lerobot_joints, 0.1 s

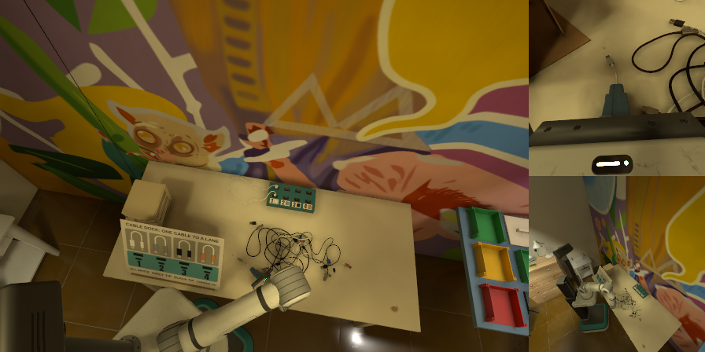R joints 28 59 123 74 54 -2, 437 0 757, 15 81 -57, 98 -18 0, 0. Torso joints 511. Base. Camera 173 -166 2194, 41 26 -87, 62 -78 6
{"j1.pos": 27.5, "j2.pos": 58.7, "j3.pos": 123.1, "j4.pos": 74.0, "j5.pos": 54.5, "j6.pos": -2.1, "grip.pos": 0, "t1.pos": 510.7, "forward.pos": 0.0, "left.pos": 0.0, "turn_left.pos": 0.0}

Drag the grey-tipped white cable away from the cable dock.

{"j1.pos": 27.6, "j2.pos": 58.7, "j3.pos": 123.2, "j4.pos": 74.2, "j5.pos": 54.5, "j6.pos": -2.2, "grip.pos": 18, "t1.pos": 510.7, "forward.pos": 0.1, "left.pos": 0.0, "turn_left.pos": 0.0}
